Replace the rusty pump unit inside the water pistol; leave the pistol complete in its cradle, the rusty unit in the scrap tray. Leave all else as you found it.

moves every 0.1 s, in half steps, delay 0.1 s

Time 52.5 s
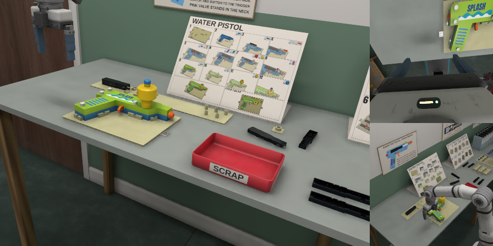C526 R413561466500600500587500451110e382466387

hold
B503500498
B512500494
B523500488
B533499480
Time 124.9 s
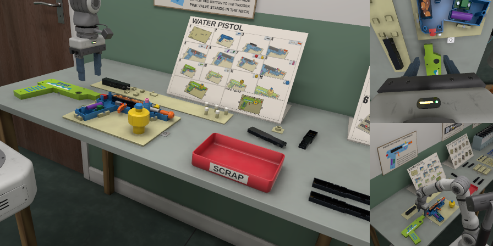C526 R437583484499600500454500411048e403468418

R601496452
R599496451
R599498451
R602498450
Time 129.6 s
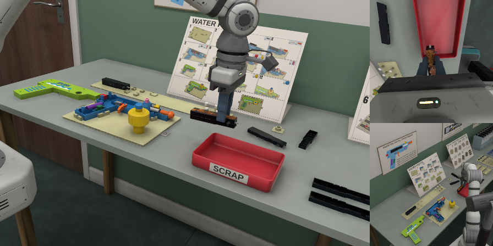C526 R535578411499600500454500411019e450484397

R574512433
R552526453
R528536477
R511526492
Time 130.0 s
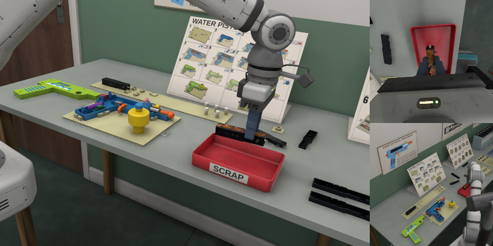C526 R547583401500600500454500411019e460493393

R502510496
R498500499
hold
R500502500
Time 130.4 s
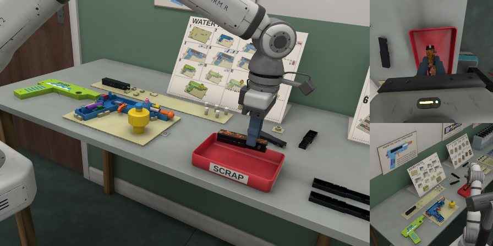C526 R547584401500600500454500411019e461493393

R497516496500502500500
R492534494500504500500
R493548492
R494552494500502500500
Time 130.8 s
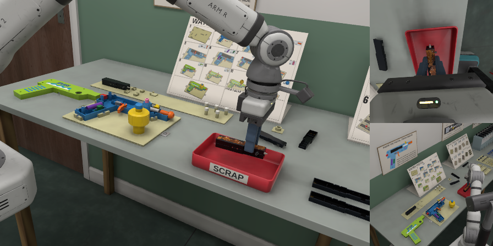C526 R546591400500600500452500412019e462494393

R496542498
R498528499
R500512500
hold
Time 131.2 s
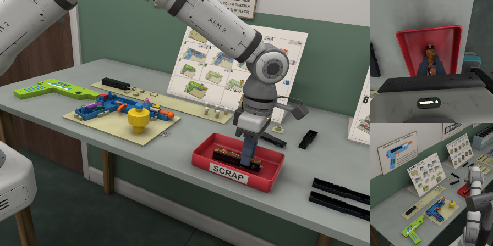C526 R545597399499600500452500413019e464496392

hold
R500504500
R500504500499500497511
hold
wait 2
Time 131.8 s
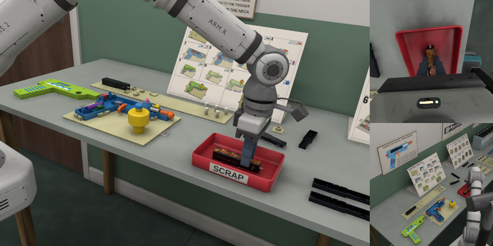C526 R545597399500600500452500413027e464497392

R500494500
R500474500500500500500
R500450500
R497424505
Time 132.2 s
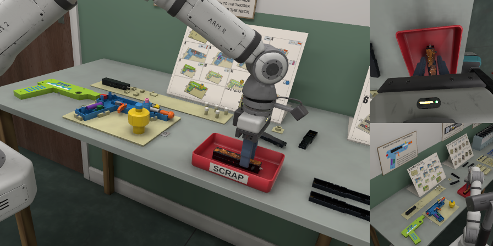C526 R545594399500600500452500412030e462494392

R487412516
R466432543
R446462567
R435486579
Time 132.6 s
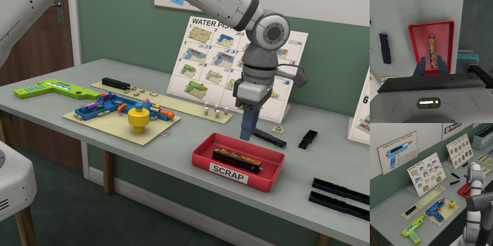C526 R540579406500600500452500412030e453487396

R432496580
R432500580
R433498582500498500500
R433498582
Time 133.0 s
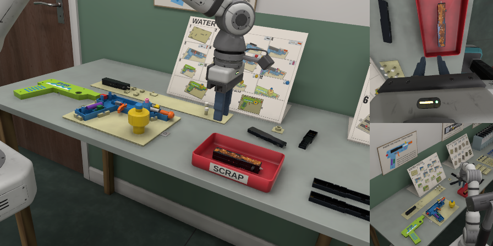C526 R526578423500600500452500412030e443480402

R433500582
R433500582
R432500581
R432500580502498501500
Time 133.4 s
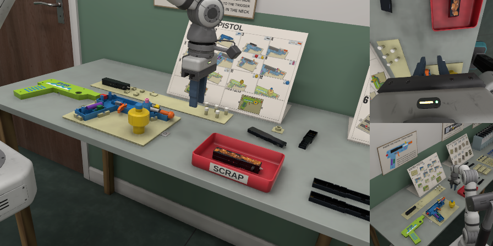C526 R511578441501600500452500412030e435476408

R434500580
R433498582
R432500581
R433498582
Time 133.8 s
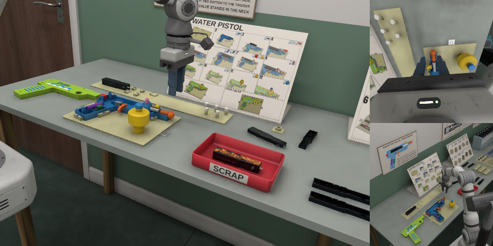C526 R497578458500600500453500412030e428475414

R433498582
R432500581499498502500
R432500580
R434500580
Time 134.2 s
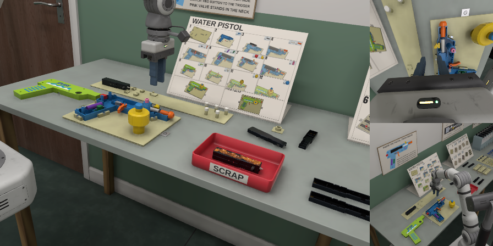C526 R482578476500600499454499411030e423475421

R433500582
R433500582
R433500582502498501500
R433500582
